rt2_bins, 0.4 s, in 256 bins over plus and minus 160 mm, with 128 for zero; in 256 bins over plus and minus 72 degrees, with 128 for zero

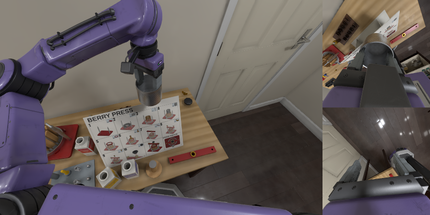R 451 -670 353, 0 1 -100, -100 6 0, 94. L 445 82 400, 0 -1 -100, -47 -88 0, 62. Base. Head 6 54. Camera 123 7 722, 58 6 -81, 10 -100 0

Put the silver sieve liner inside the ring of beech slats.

0 128 128 128 128 128 128 0 109 217 115 128 128 128 79 128 128 128 128 128
